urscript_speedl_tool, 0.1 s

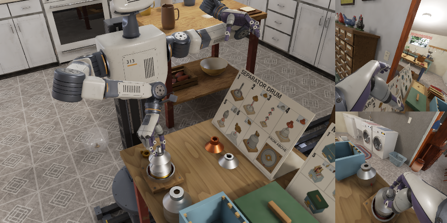R -73 771 840, 30 92 -26, -61 -2 -79, 19, tips 15 23 124, 15 69 125, 7 44 68, -10 41 60, -22 40 54. L 263 450 1124, 3 53 -85, -96 24 11, 96, tips 15 12 123, 21 -106 124, 4 -106 125, -13 -107 122, -28 -104 102. Camera 913, -3 58 82, 100 5 0

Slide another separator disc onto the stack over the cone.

speedl(in_tool([-0.021, -0.001, 0.051, 0.00, 0.00, 0.00]), a=5) # right
rq_move(244) # right
set_thumb([0.000, 0.000, 0.000]) # right
set_index([0.000, 0.000, 0.000]) # right
set_middle([0.000, 0.000, 0.000]) # right
set_ring([0.000, 0.000, 0.000]) # right
set_little([0.000, 0.000, 0.000]) # right
speedl(in_tool([0.000, 0.000, 0.000, 0.00, 0.00, 0.00]), a=5) # left
rq_move(0) # left
set_thumb([0.000, 0.000, 0.000]) # left
set_index([0.000, 0.000, 0.000]) # left
set_middle([0.000, 0.000, 0.000]) # left
set_ring([0.000, 0.000, 0.000]) # left
set_little([0.000, 0.000, 0.000]) # left
